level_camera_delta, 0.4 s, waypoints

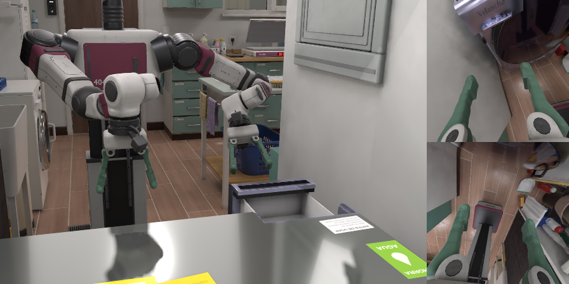R -184 364 944, 0 100 0, -96 0 -27, 100. L 108 397 1186, 20 62 -76, -98 10 -17, 83. Camera 1362, 0 27 96, 100 -1 0

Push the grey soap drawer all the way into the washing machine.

R500501499500500500500 L487500410513491511442
